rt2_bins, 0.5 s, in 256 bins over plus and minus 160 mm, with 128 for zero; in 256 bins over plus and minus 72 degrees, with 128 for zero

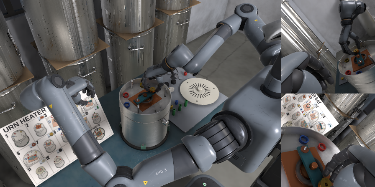R 479 67 264, 0 0 -100, 86 51 0, 26, tips 20 24 123, 25 68 124, 6 66 123, -14 43 57. L 523 367 373, 10 -33 -94, -26 90 -35, 20, tips 17 -29 123, 25 -65 125, 6 -65 124, -14 -66 121. Base. Camera -51 624 991, 52 -48 -70, -67 -74 0

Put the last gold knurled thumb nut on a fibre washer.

0 133 126 149 128 128 126 167 125 126 129 128 131 128 128 132 129 128 127 135 128 128 128 128 128 128 202 128 128 128 128 128 128 128 128 128 128 128 128 128 128 128
